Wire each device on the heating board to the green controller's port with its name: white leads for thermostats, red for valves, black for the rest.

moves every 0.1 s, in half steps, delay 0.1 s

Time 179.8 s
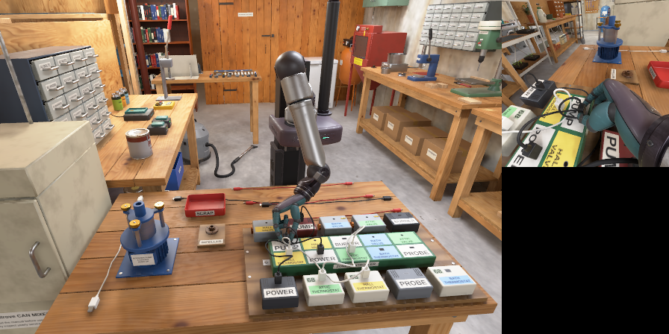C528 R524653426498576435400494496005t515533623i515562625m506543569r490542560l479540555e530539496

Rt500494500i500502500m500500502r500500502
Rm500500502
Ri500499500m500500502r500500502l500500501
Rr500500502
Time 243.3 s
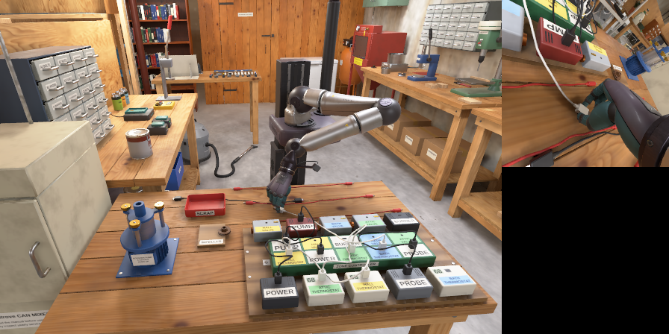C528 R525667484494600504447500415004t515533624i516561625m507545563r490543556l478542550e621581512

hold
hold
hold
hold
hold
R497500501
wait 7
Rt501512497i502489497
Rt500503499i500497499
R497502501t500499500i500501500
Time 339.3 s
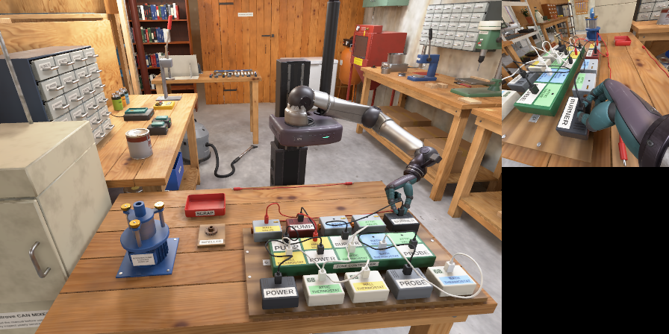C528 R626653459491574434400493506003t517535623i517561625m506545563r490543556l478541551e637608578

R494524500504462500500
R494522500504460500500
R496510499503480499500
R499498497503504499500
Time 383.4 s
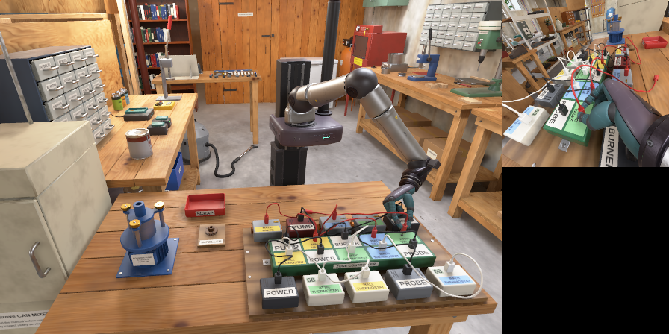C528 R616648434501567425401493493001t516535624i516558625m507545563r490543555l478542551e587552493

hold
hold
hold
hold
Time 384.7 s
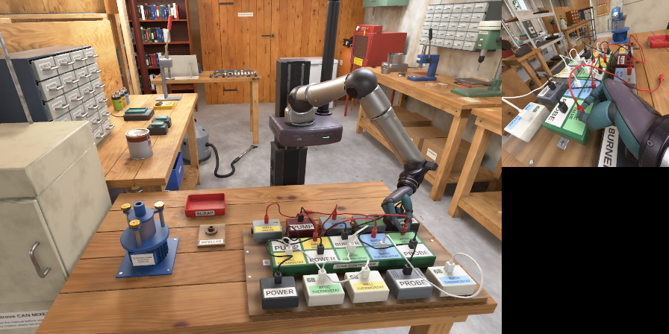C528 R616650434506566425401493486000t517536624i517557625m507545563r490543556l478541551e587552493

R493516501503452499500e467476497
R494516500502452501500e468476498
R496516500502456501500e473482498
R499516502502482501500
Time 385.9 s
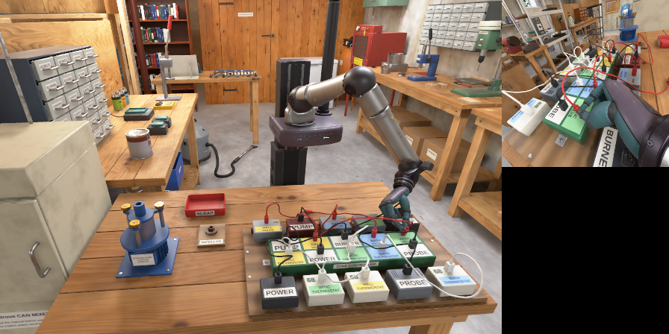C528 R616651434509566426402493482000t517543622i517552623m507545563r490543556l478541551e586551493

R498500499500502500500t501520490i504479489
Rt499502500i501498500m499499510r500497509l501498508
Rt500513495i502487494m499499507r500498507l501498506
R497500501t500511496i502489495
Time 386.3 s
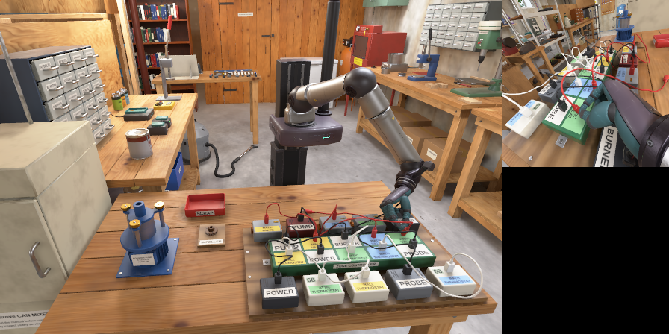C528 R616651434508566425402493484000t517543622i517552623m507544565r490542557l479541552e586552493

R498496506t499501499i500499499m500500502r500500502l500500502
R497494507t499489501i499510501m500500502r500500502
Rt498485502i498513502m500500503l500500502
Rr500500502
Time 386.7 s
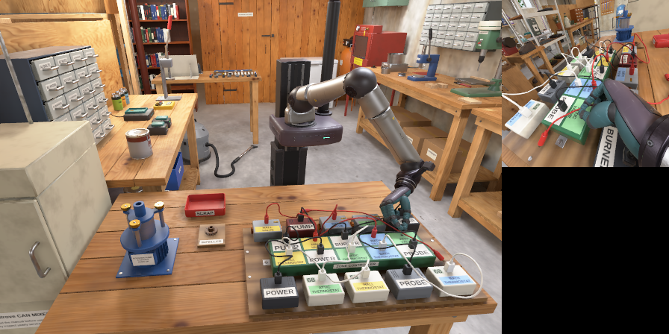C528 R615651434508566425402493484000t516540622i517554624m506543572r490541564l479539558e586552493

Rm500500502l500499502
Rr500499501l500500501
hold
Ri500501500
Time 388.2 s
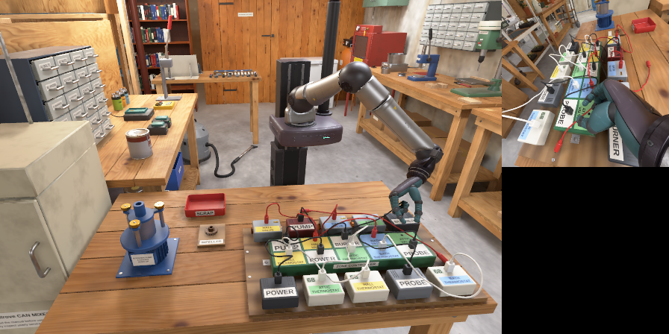C528 R619641432505569428402516509012t515527624i515566625m506544575r490540566l478539560e582547493

R534492479511552451500
R535496477511550451500
R534500479511550451500
R533502477511550451500
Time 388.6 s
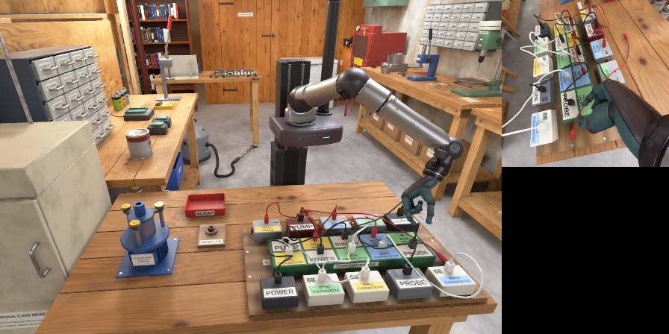C528 R625640428503572431418541539012t515527624i515566625m506544575r490540566l478539560e580551491

R532508478511552451500
R532510478511550451500
R529516481511550451500
R526520483510550452500e480544481
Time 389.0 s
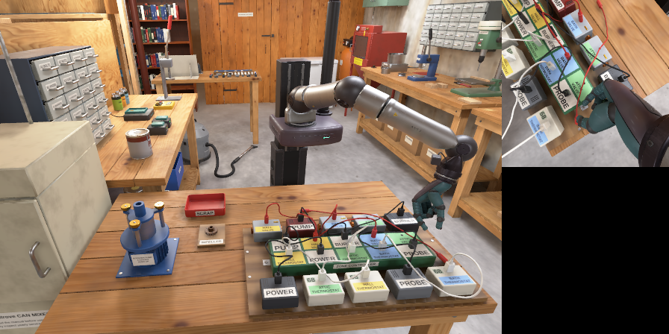C528 R631642424504576435448558563012t515527624i515566625m506544575r490540566l478539560e578557488

R521524485510548454500e473542481
R515528489509542461500
R509534493506532468500
R506540496504520478500
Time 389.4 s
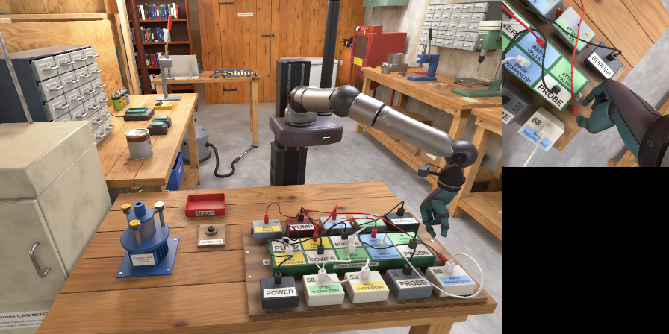C528 R635646422506578437480562576012t515527624i515566625m506544575r490540566l478539560e574564485

R503540499503510488500
R500534500
R499522502
hold
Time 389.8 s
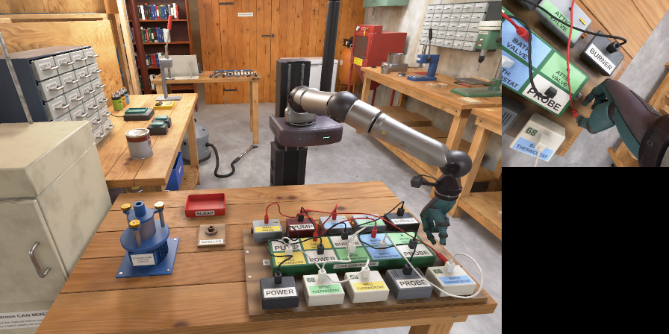C528 R636653421507579439493562578012t515527624i515566625m506544575r490540566l478539560e572568484

hold
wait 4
R499506493499502497500
R500516485
R502528479
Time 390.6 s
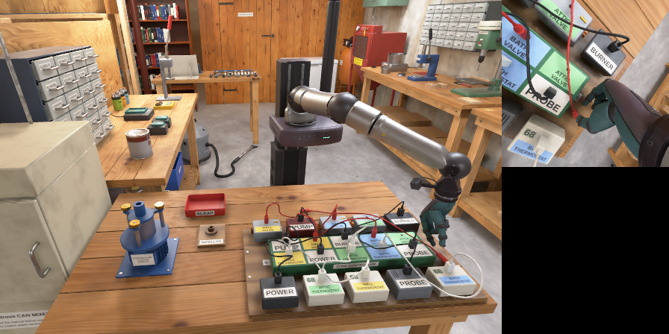C528 R636655421508578438494562578012t515527624i515566625m506544575r490540566l478539560e573569484

R503532477
R501528481
R500518485
R499508493
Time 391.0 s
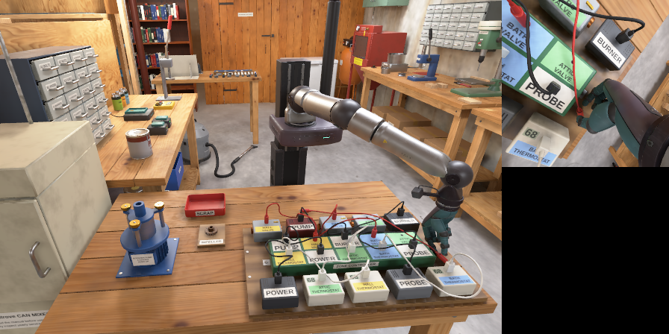C528 R637660417508578438494562578012t515527624i515566625m506544575r490540566l478539560e576575484

hold
R497500501
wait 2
Rt500505500i500496500
hold
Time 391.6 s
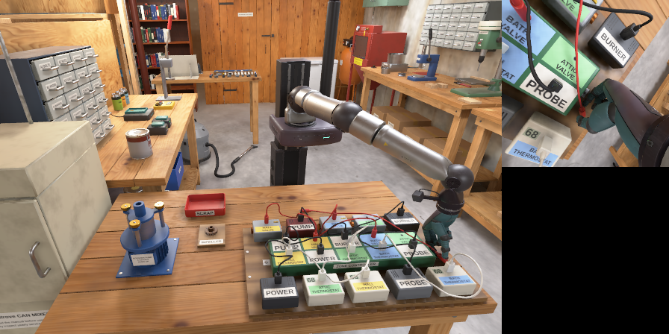C528 R637661415508578438494562578012t515527624i515565625m506544575r490540566l478539560e577577484

Rt500505500i500495500
Rt500504500i500495500
Rt500504500i500495500
Rt500502500i501495500
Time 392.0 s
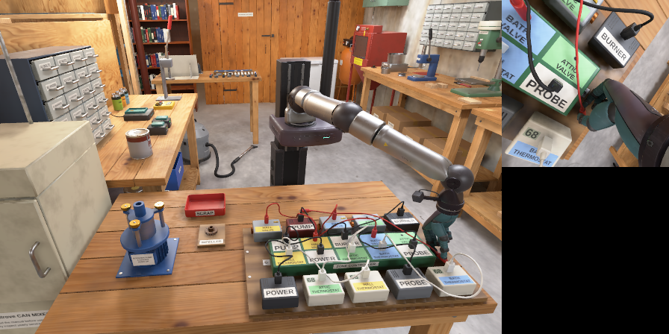C528 R637661415508578438494562578004t515532624i516560626m506544575r490540566l478539560e577577484

Rt501503499i501496499m500500499l500500499
Rt501509497i501491497m500500497r500501498l501500498
Rt502515495i502487495r500500497l501500497
Ri502487495m500500497r500500497
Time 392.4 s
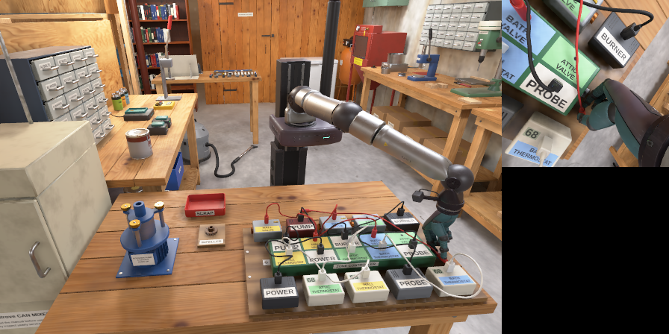C528 R637661415508578438494562578003t515533624i516558626m506544573r490540565l478539559e577577484

Rt501515495i502486494m500500497r500500497l501500497
Ri502486495m500500497r500500497
Rm500500497r500500497l500500498
R497496501m500500497r500500497l500500498
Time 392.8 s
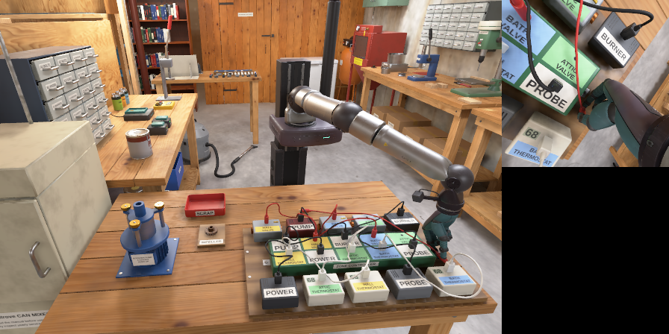C528 R637661415508578438494562578002t515534624i516557625m506544570r490540561l479539556e577577484

R497490501
R497474503m500500497r500501497l500501498
R497456503500498500500
R493436506500488511500
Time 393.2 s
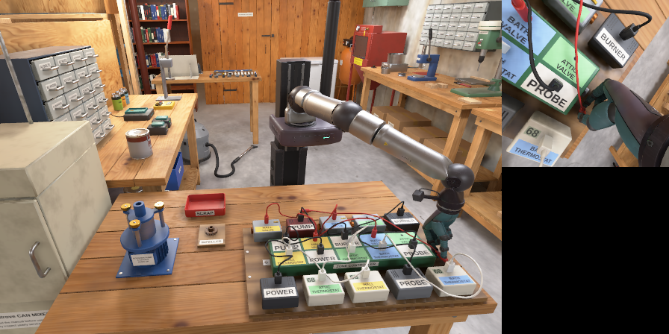C528 R637660415508578438494562578002t515534624i516557626m506544567r491540559l479540554e577576484

R488420508500478522500m500500497r499501499l500501498
R483412515499464536500e528460516
R480410518497456544500
R476410523498450549500m500501499r500501499
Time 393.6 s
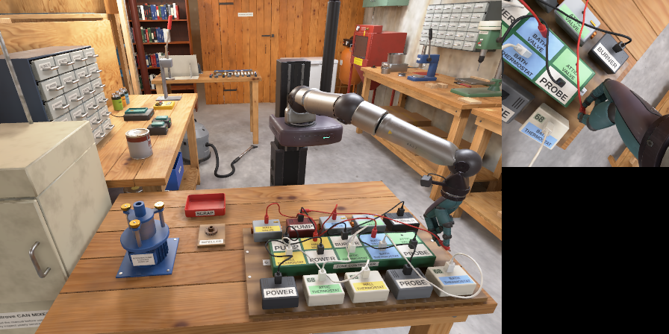C528 R636648416507579439479561576002t515534624i516557626m506544563r490541557l478541551e579569485

R471412525497448551500
R464416531497448551500
R456424534499448551500
R448444544499450551500
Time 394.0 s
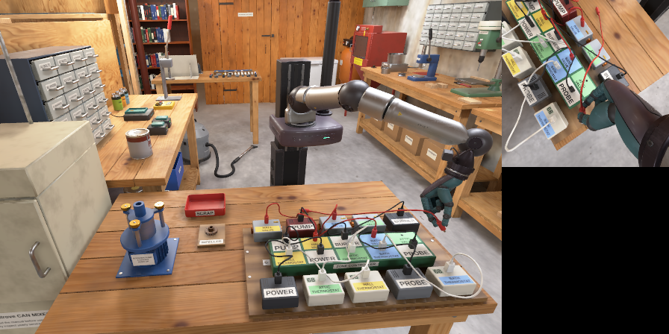C528 R631633420503579439441551563002t515534624i516558626m507545563r490542556l478541551e582559489

R439470549499450551500e478440517
R439506549497450551500e478456513
R444536544497450551500
R456558534499452547500
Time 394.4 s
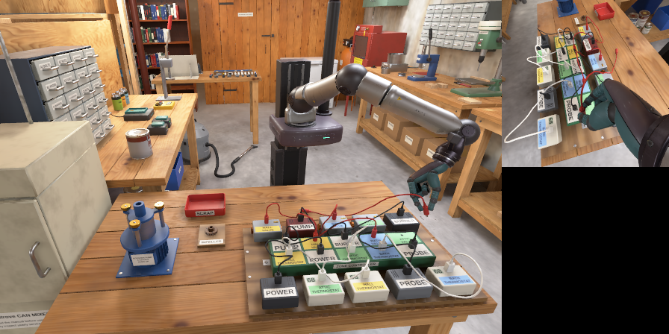C528 R622627428498579438413529540002t515534624i516558626m507545563r490542556l478541551e579548492

R473566526499458540500
R483566515500468532500
R489562511500478522500
R493554506499488513500
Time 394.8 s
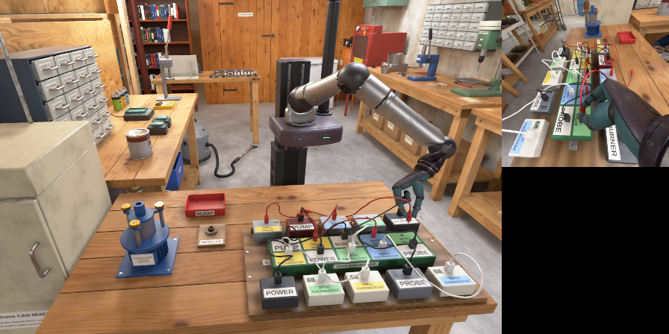C528 R616637432494577436401505516002t515534624i516558626m507545563r490542556l478541551e581548493

R494540504
R497524501
hold
hold
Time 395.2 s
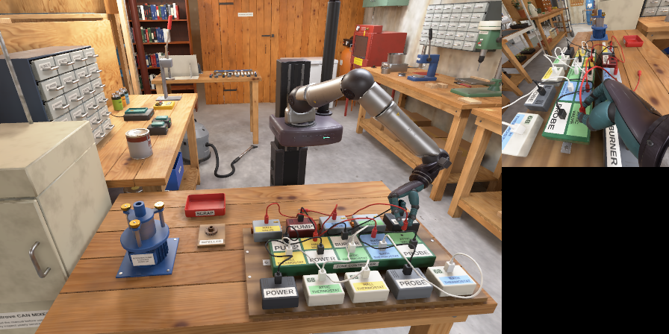C528 R616645433493576436401500510002t515534624i516558626m507545563r490542556l478541551e584553492

hold
hold
hold
hold
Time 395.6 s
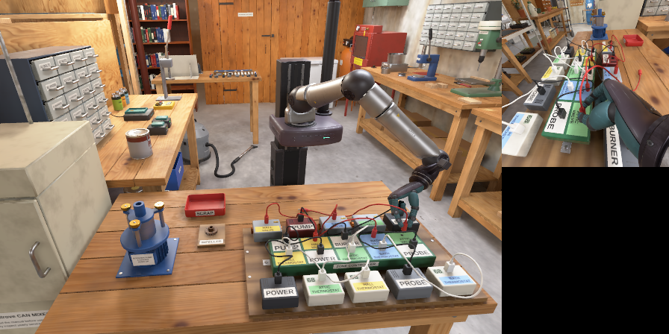C528 R616646433493576436401500510002t515534624i516558626m507545563r490542556l478541551e584553492

R497502503499500502500e498510495
R497506503
R497510503
R497510501
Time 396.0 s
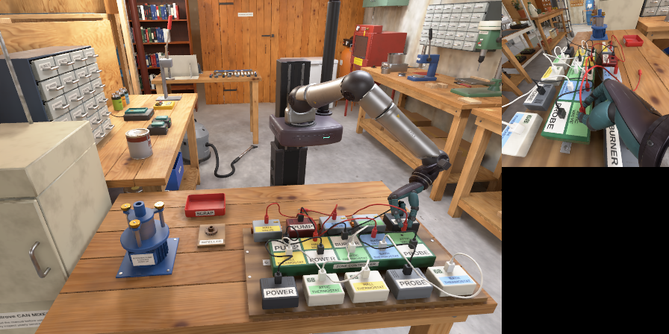C528 R616646433493576436401499510002t515534624i516558626m507545563r490542556l478541551e584554491

R499514502
R497516501
R497512501
hold
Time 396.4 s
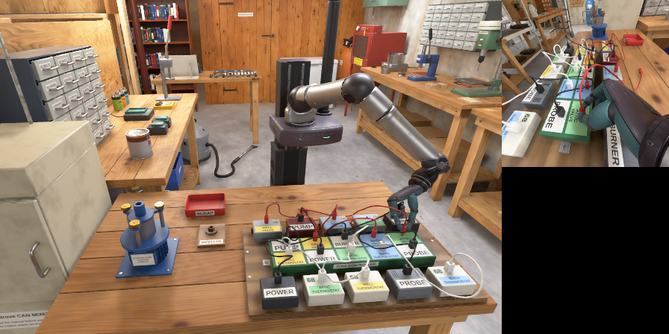C528 R616649433492576436401499510002t515534624i516558626m507545563r490542556l478541551e585556491

hold
hold
hold
hold
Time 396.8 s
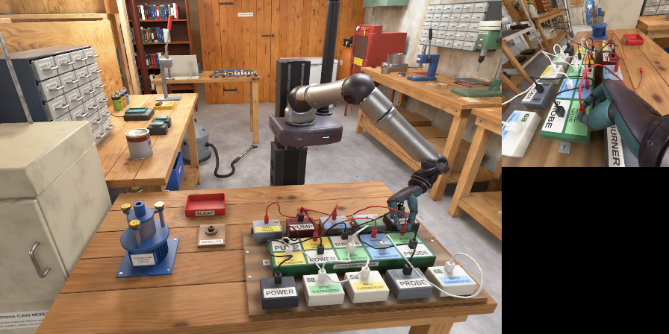C528 R616649433492576435401499510002t515534624i516558626m507545563r490542556l478541551e585556491

hold
Rt502522492i504478490m500500501r500501500
R499504502502498501500t503529487i506471485
R499508504502494501500t503530487
R497512503500486500500i505471485
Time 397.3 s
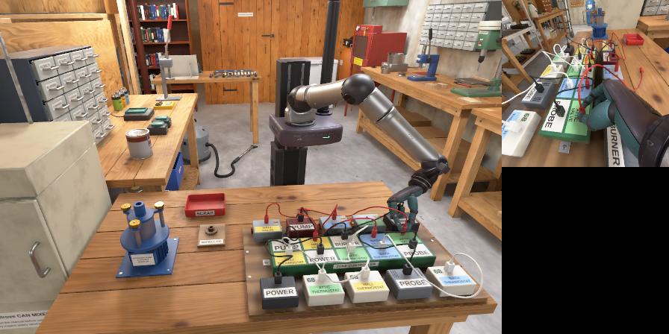C528 R616649433493576436400499510001t516535624i517557625m507545563r490543556l478541551e585556491

R495516502500474500500m500500499
R495518502500464500500
R495518502502456501500
R495518502503454499500e470476499
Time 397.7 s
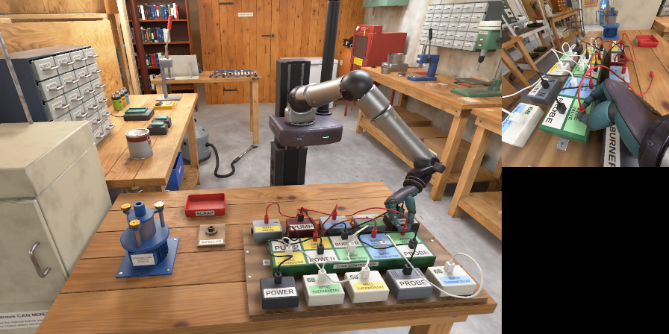C528 R616650432502575434400498495001t517535624i516557625m507545563r490543556l478541551e583554491

R493518501503452499500e464476499
R495518502503456499500
R499518504503482499500
R502516505503512499500
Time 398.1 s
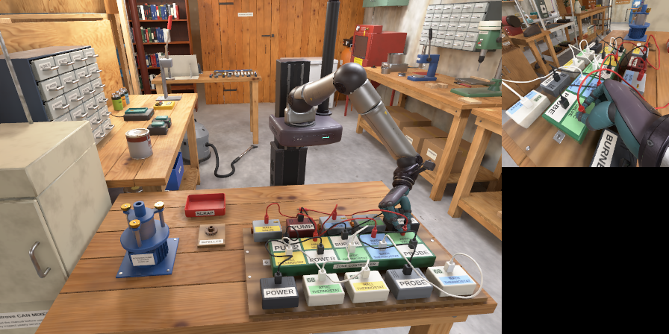C528 R615650432518575437405498470001t519535624i516557625m507545563r490543556l478541551e578548492

R504512506503536499500
R507506505503544499500
R504502506504542500500e528538494
R504500506503538499500
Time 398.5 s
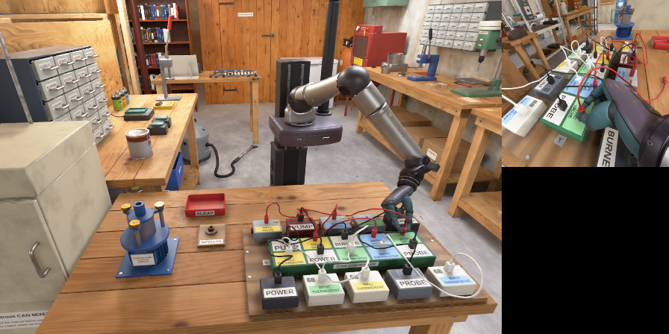C528 R615650432507575435401498487001t518535624i516557625m507545563r490543556l478541551e581550492

R500502504503526499500
hold
hold
hold
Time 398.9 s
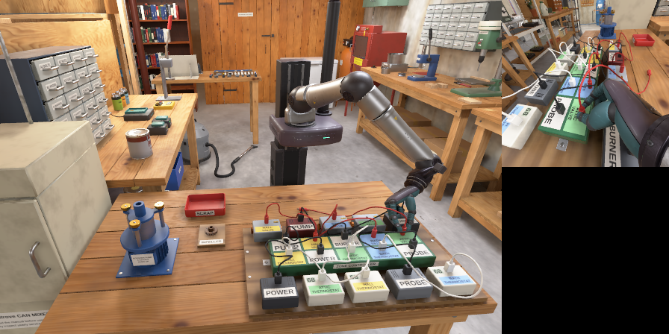C528 R615650433498576435400499501001t517535624i516557625m507545563r490543556l478541551e584554491

R501508503500506500500t502532485i506470484
R503512503500514500500t502533484i506469483
R505516504500526500500
R507518503502536501500
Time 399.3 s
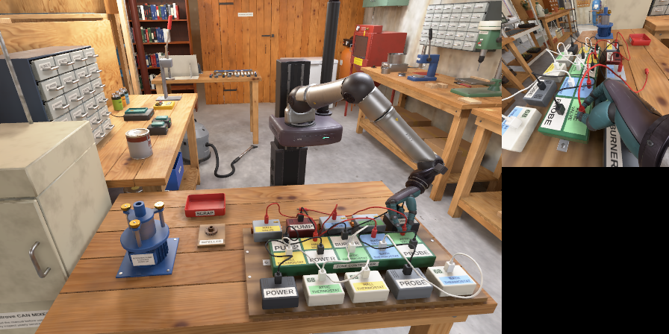C528 R616650433495576435400498506001t517535624i517557625m507545563r490543556l478541551e585555491

R507520503503544499500
R508520501503546499500
R506520500503548499500
R506514500501542498500
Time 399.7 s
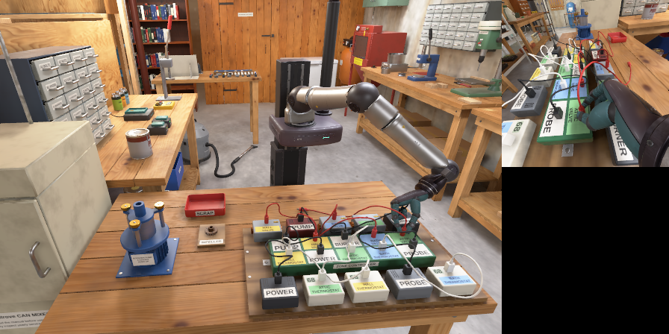C528 R616651433479576438405498530001t517536624i517557625m507545563r490543556l478541551e590563491

R501516503501516498500e510534497
R499516504501486498500e489494496
R492508503503464499500e473466491
R490502504503456499500
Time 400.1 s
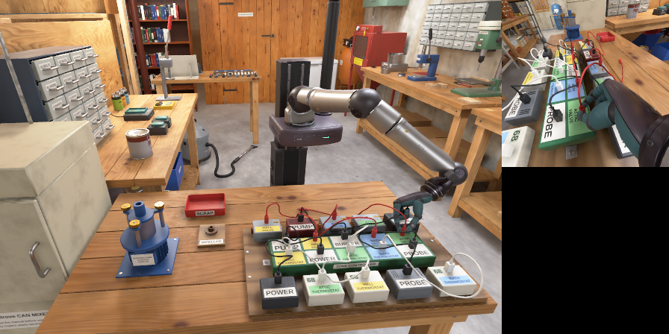C528 R616651433475576439407499537000t517536623i517558626m507545562r490543556l478541551e593568491

R490498504503458499500
R490498503500462500500
R492498503500474500500
hold
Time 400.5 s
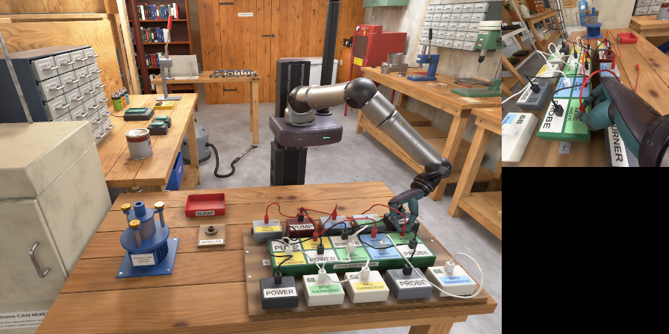C528 R616651433490576436401498514001t517536624i516558625m507545562r490543556l478541551e587559491

R497498503
hold
hold
Rt501517494i503482493
Rt501500500i500499500
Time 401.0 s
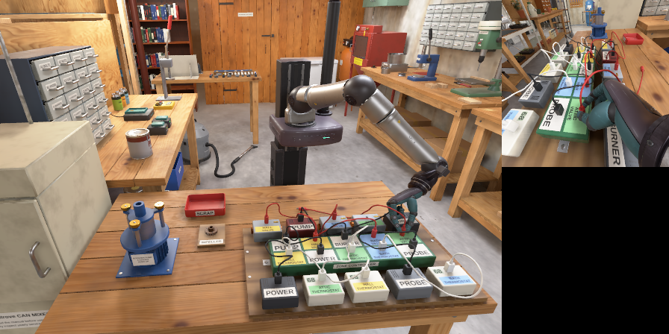C528 R616651433492576436401498511001t517536624i516558625m507545562r490543556l478541551e586557491

R497498501t500498500i499502500
Rt500496500i499504500
Rt499492499i499509499m500500502r500499502l500499501
Rt498492500i499509499m500497504r500498504l501497503
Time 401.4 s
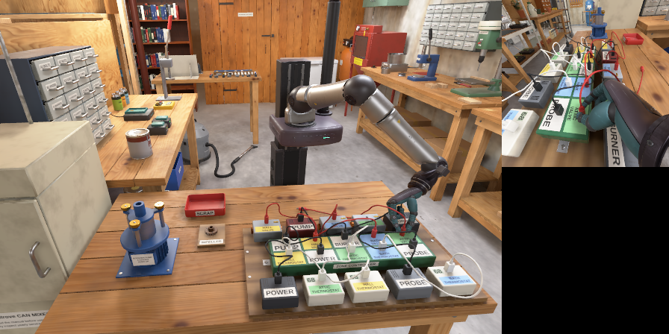C528 R616651433492576436401498511005t518533624i516560626m507545562r490543556l478541551e586557491

Rt498495501i499506500m500499505r500499503l500498505
Ri499501500m500500506r500499506
Rt499500500m500500506l500500503
Rm500500502r500499505
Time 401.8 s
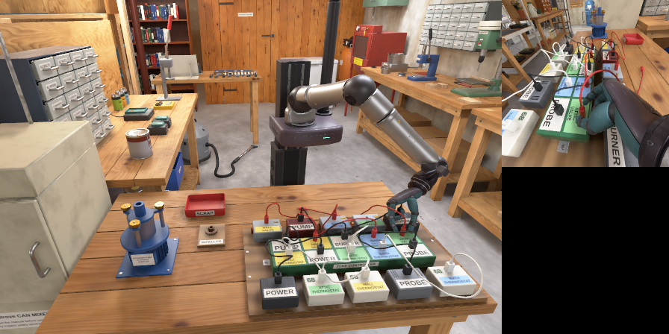C528 R616651433492576436401498511015t516525624i515569625m507543567r490541560l478539555e586557491

R497492507m500500502r500500502l501500502
R500478517m500500502r500500502
R501460530m500499503l500500502
R501440546m499500502l500500502
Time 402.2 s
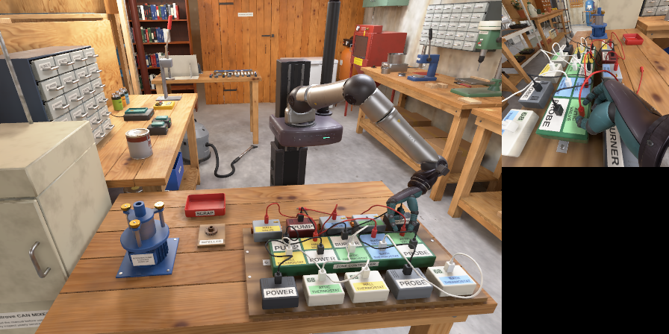C528 R616650434492576436401498510015t515526624i515568625m507543571r490541565l479539558e586556491

R500424560m499501502e484438519
R497412572e477428525
R496412576e477428530
R494418573e480432533
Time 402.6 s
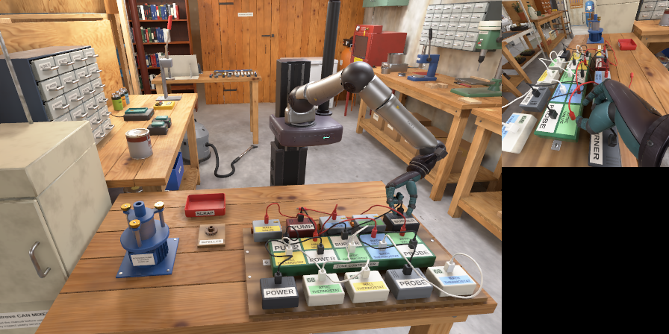C528 R616639443492576436401499510015t515526624i515568625m506544574r490541566l479539559e583546495

R494428564e484442530
R494440553e485452526
R494452543e489464522
R496466533
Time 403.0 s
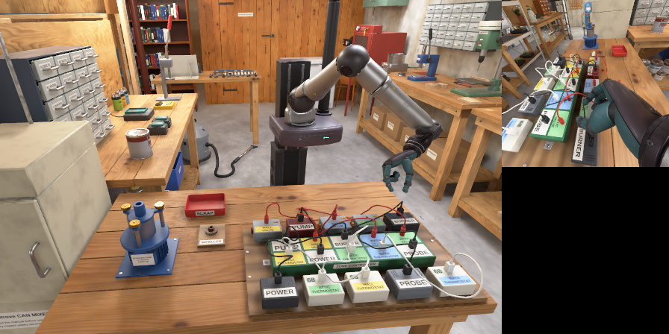C528 R616626454492576436401499510015t515526624i515568625m506544574r490541566l479539559e580535500

R496478522
R497488512
hold
hold
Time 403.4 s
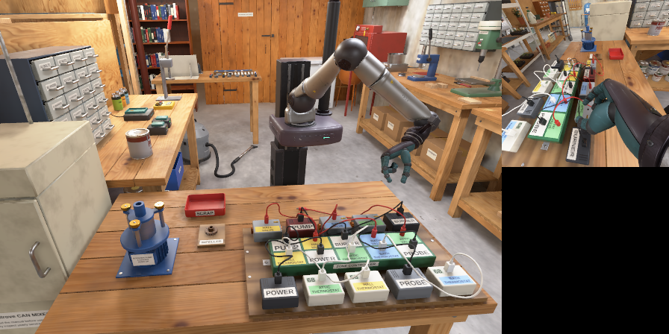C528 R615621458492576436401498510015t515526624i515568625m506544574r490541566l479539559e579531503

R497498501
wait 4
R496502505501502498500
R494510509501504496500e504500501
R490518515502508494500e509498506
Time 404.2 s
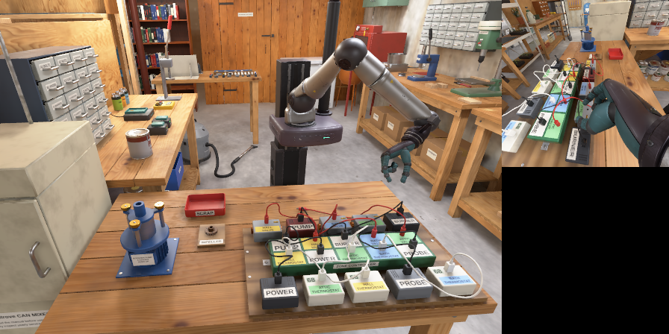C528 R615621459492577436401499511015t515526624i515568625m506544574r490541566l479539559e579531503

R487524521503514493500e513494510
R484532528504518489500e514492512
R480538533504526484500e517490516
R476544540505532483500e519488518
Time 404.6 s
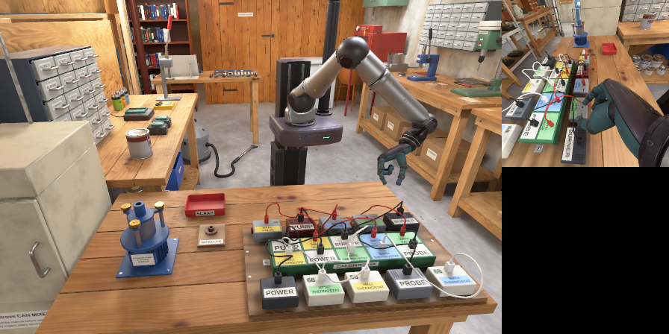C528 R613626462491578438402503519015t515526624i515568625m506544574r490541566l479539559e581530504

R473546545504538480500e521486523
R474548550501546477500e522484526
R472548553498554473500e525484529
R474546554495562470500e526482532
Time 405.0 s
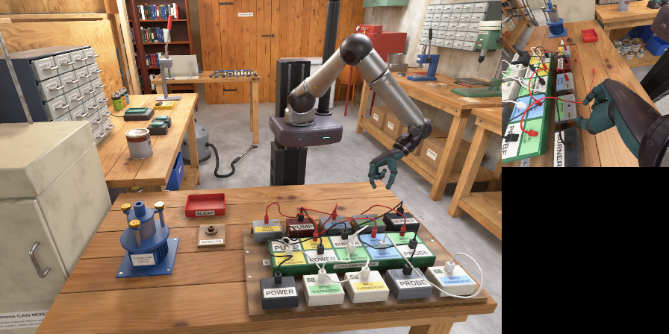C528 R609635470486580442410515541015t515526624i515568625m506544574r490541566l479539559e584528508

R477544553492570467500e526480536
R482540551488578465500e526480538
R487534544483588463500e527480541
R494528536477596461500e525478545
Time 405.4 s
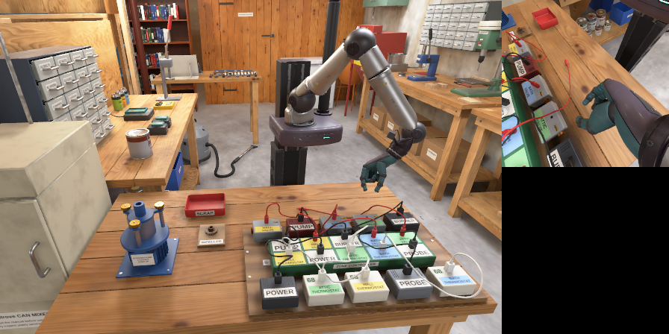C528 R605642479478580444439533572015t515526624i515568625m506544574r490541566l479539559e589524514

R504522523471602458500e523478546
R513514510468608457500e520478547
R520508497464614455500e516478545
R525502486462620450500e512476546
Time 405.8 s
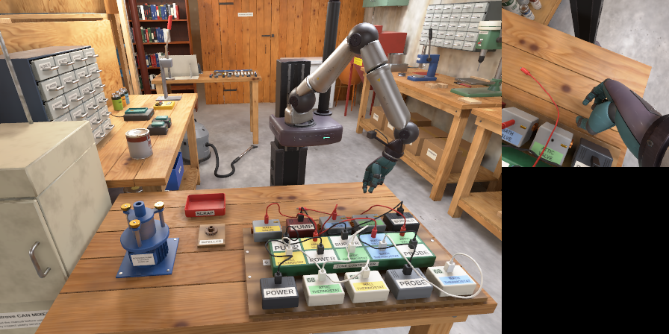C528 R606646482463578449500555584015t515526624i515568625m506544574r490541566l479539559e593521522

R526496478461622448500e507476542
R525492469461622448500e502478539
R519492464462620448500e500482532
R507494460462616450500e502486529
